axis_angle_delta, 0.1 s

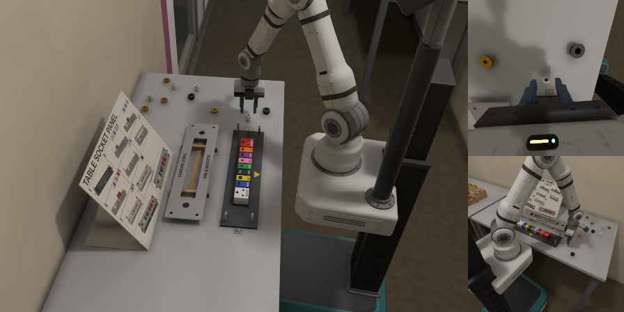R 395 -244 56, 0 0 -100, -99 -16 0, 37. Base. Camera 179 1176 1145, 14 -72 -68, -98 -20 1

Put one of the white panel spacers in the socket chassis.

position: 0.0 0.0 -1.7
base: 0.0 0.0 0.0
